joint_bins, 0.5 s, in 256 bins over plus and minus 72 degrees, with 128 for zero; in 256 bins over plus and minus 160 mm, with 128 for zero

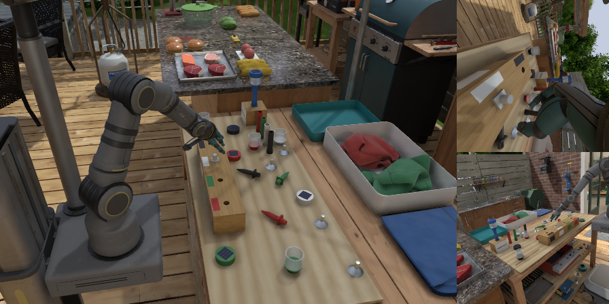R joints -35 20 12 117 18 -7 -67, 415 358 147, 55 -4 -84, 14 99 4, 21, tips 14 16 104, 13 62 105, 6 37 60. Torso joints 532. Base. Camera 225 -757 872, 16 82 -55, 98 -18 0

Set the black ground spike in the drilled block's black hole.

127 146 111 97 140 157 142 70 128 128 128 128 128 128 128 128 129 128 128 128 128
